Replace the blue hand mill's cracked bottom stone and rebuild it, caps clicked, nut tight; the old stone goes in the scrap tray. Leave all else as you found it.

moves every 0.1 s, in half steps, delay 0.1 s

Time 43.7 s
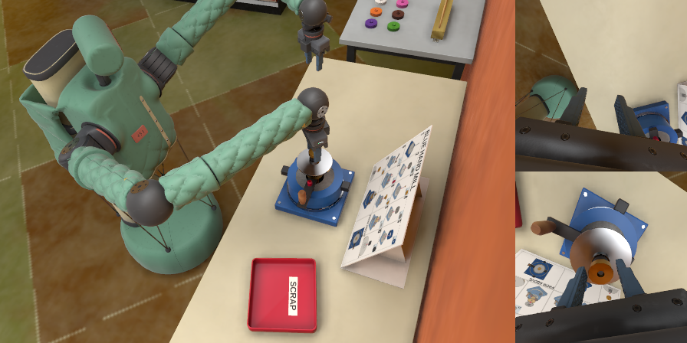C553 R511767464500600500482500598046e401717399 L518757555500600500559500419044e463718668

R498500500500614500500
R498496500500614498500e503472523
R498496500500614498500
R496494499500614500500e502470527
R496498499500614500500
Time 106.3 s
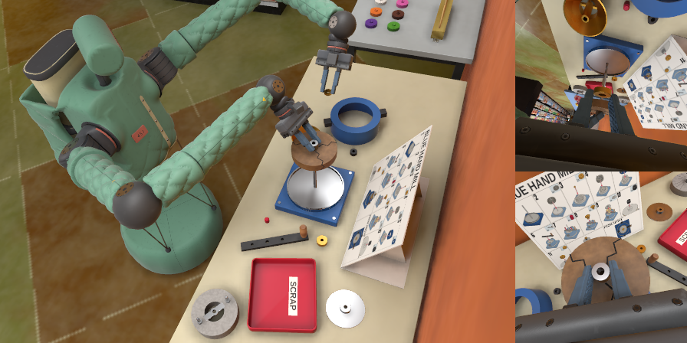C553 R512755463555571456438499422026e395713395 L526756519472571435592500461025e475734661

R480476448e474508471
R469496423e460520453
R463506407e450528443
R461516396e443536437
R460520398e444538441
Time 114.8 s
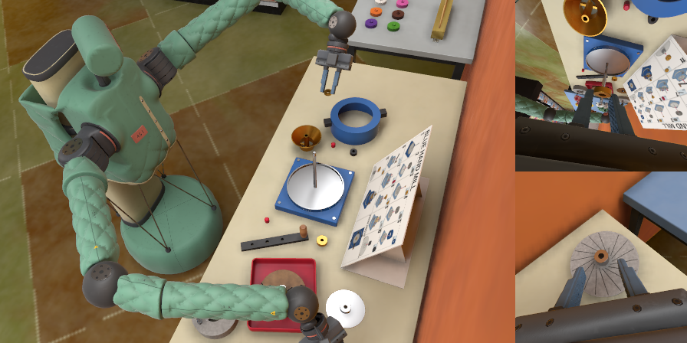C553 R516804315542571443420500440051e367753362 L526756519472571435592500461025e474734661

R516524475
R521532470
R519530474
R510520482
R504504493
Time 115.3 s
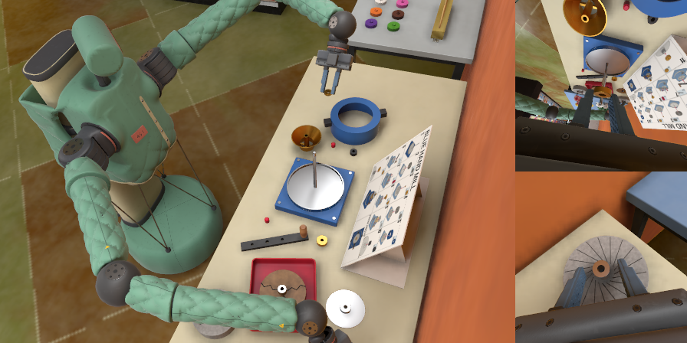C553 R521812308542571443420500440051e373757365 L526756518472571435592500461025e474734661

hold
hold
R496496501500500498460
R498498501500500500460
R498498500500500500460
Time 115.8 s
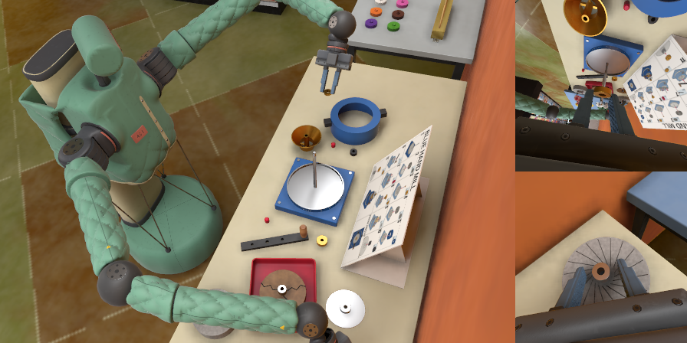C553 R521812307542571443420500440038e374758365 L526756519472571435592500461025e474734661

R500496502500500500473
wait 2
R498484501
R498468501
R498436508e518480512
R497408522e514470511
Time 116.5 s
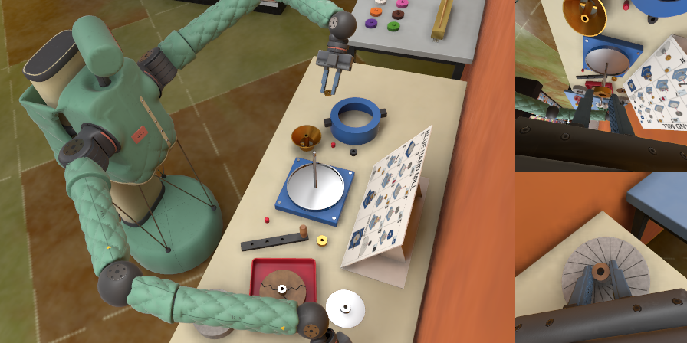C553 R521810307542572444420500440026e374758365 L526756518472571435592500461025e474734661

R492392550e508464508
R491400574499498498500e501464506
R493412591499496498500e501466506
R493426599498494500500e503472507
R494436601500494500500e506474510
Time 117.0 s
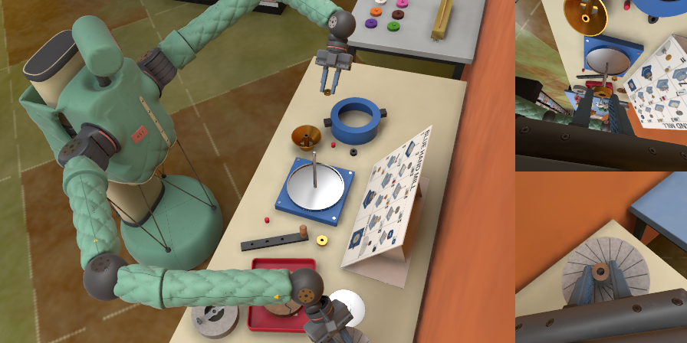C553 R520788323543571444421500439026e369746365 L526756519472571435592500461025e474734662

R493438609500494498500e508474510
R492440611499494498500e510476511
R491444609499494498500e514478511
R490450611500492500500e517476514
R490452611500492500500e521480515
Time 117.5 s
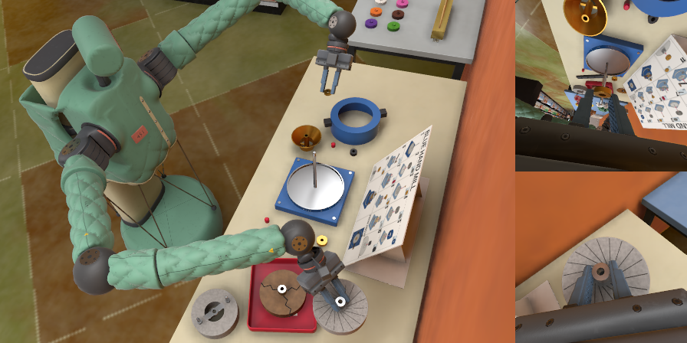C553 R519775350546571447424500435026e366738365 L526756519472571435592500461024e474734662

R492454613499494498500e524480518
R492454613499494498500e526476521
R491454615500494500500e531476524
R491456615500494500500e533478524
R491458615499492498500e535480525
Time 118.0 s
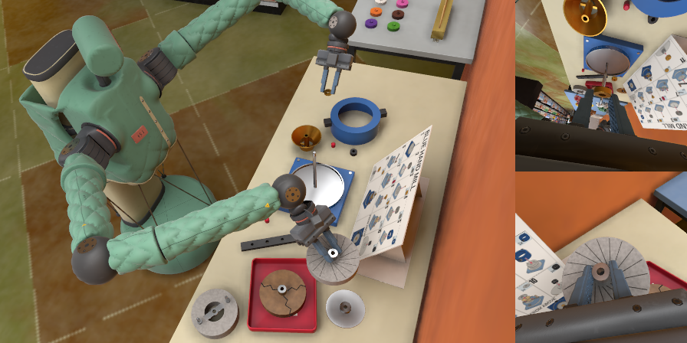C553 R517765379548572449428500431026e368730369 L526756519472571435592500461025e474734661

R492460613499492498500e537480527
R489462615500494498500e540480530
R489462617500494500500e541476534
R491462615500494498500e543474537
R491464615499494498500e545478537
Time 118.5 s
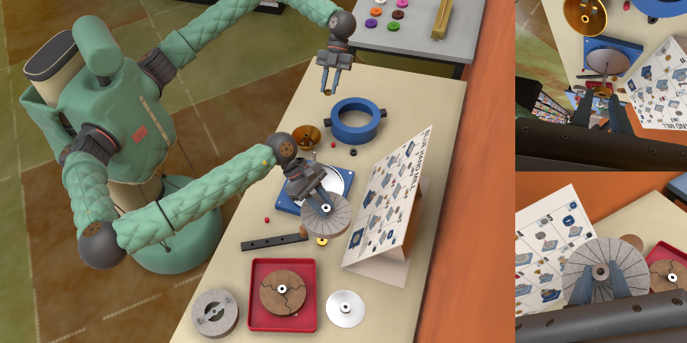C553 R515757409551571452432500426026e374723375 L526756519472571435592500461024e474734661

R489466615499492498500e546478540
R490468613500492500500e548478542
R490468613e549478546
R489472615500496498500e552480549
R489476615499496498500e552482551
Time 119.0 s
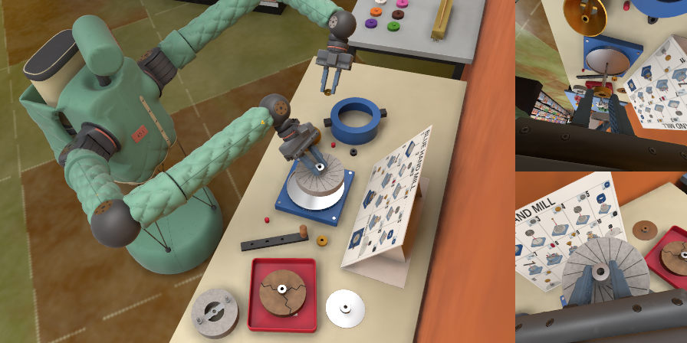C553 R514750439554571455436500423026e383715385 L526756519472571435592500461024e474734661

R489480608499496498500e551482553
R489490590e546490548
R491500566e539498536
R492510533500500500500e530508521
R495514511e520514509
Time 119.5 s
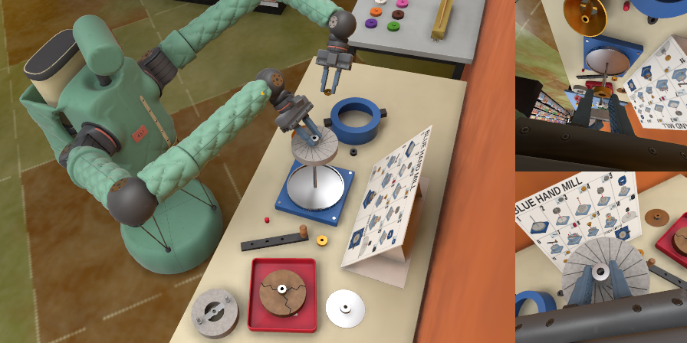C553 R513749463555571456438500422026e393710396 L526756519472571435592500461024e475734661

R496508499e514514503
Re511508505
hold
hold
R496492501
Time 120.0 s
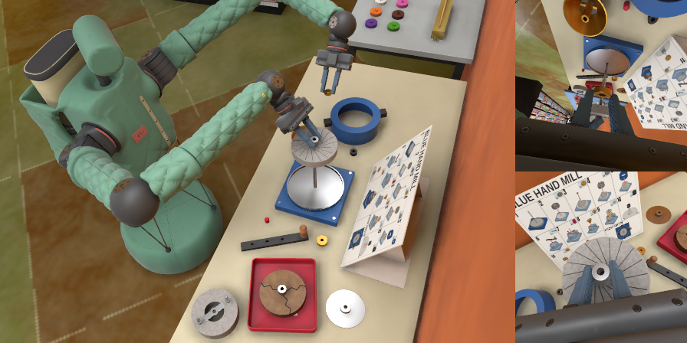C553 R513752463555571456438500422026e394711396 L526756519472571435592500461025e474734661

hold
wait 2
R494492499
R492490498
hold
hold
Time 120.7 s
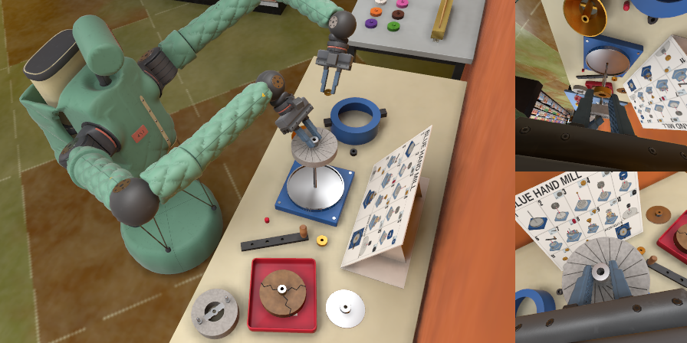C553 R512752463555571456438500422026e394711396 L526756519472571435592500461025e475734661

hold
R498504500499500498500
R496514499
R496518499
R496510499
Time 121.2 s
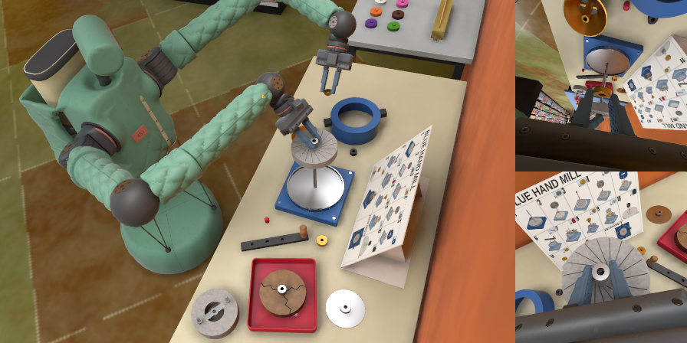C553 R512754463555571456438500422026e394712396 L526756519472571435592500461025e475734661

R496502501
hold
R496492501
hold
R496494499
R496504499
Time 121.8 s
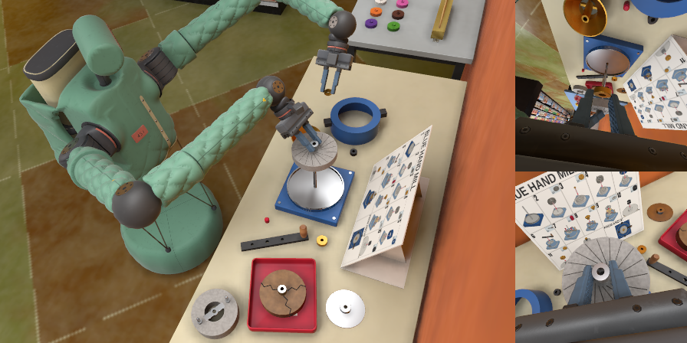C553 R512757463555571456438500422026e395713395 L526756519472571435592500461025e475734661

R496520501
R496546501e517528498
R496568499e521536497
R496582499e524544495
R496588499e526550496
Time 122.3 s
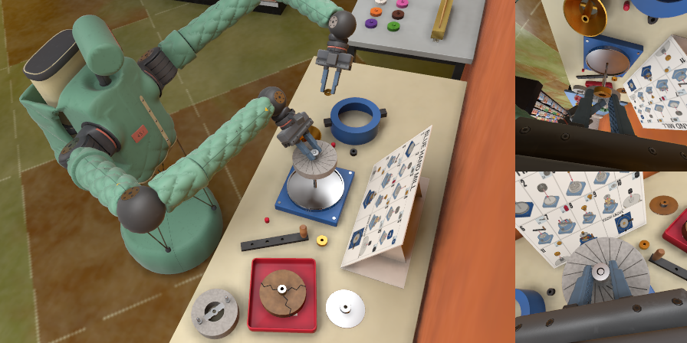C553 R512770463555571456438500422026e397717394 L526756519472571435592500461025e475734661

R496592501e527552498
R496592501e527552498
R496582501e527550500
R494572501e524546502
R494554501e520538503
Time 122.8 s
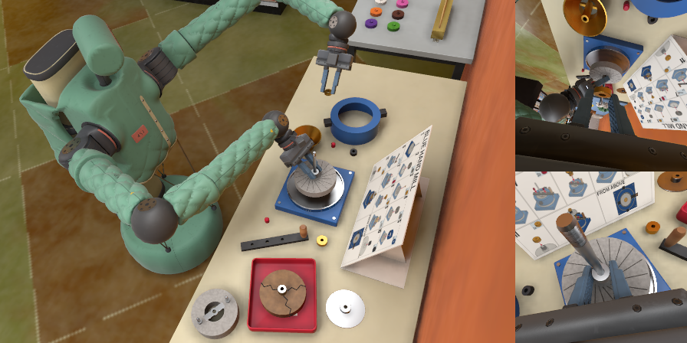C553 R513795463555571456438500422026e401729392 L526756519472571435592500461025e475734661

R496534499e516528504
R496516499e512520503
R496508501e511516505
R496500501e509512504
Re509510504
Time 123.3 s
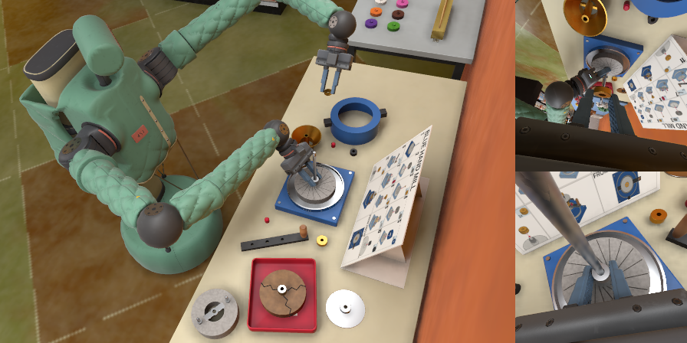C553 R512803463556570456438500422026e403734392 L526756519472571435592500461025e474734661

hold
hold
R496492499
hold
hold
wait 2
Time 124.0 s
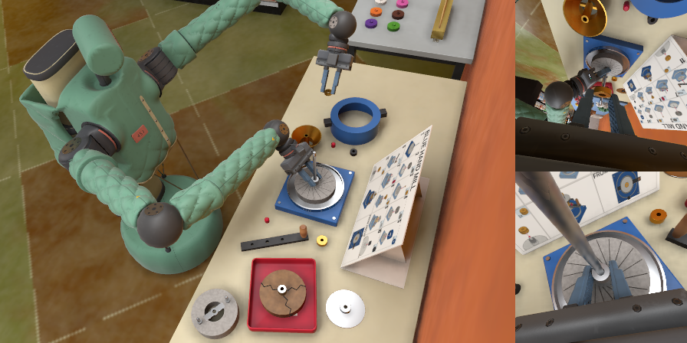C553 R512803463556570456438500422026e404734392 L526756519472571435592500461025e475734661

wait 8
R496496499500500500525 L495496488
L490496475
L483496451
L479496431
R491496504 L475492414e529482431
